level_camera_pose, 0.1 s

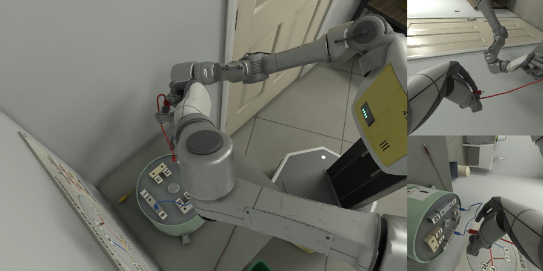R -94 807 339, -57 52 -64, 75 0 -66, 22, tips 15 24 122, 17 78 123, 7 47 80, -11 43 71. L -86 508 324, -72 55 43, -51 0 -86, 0, tips 18 -38 122, 20 -61 124, 7 -48 72, -11 -45 64. Base. Camera 1820, -2 90 45, 100 2 0
R477702335443552436575500434022t500500500i500500500m500500500r500500500 L478627331428555543449500414000t500500500i500500500m500500500r500500500 B500500500

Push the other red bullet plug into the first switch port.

R475702333443552436574500433023i501501501r501500500 Lt499496499i500504499
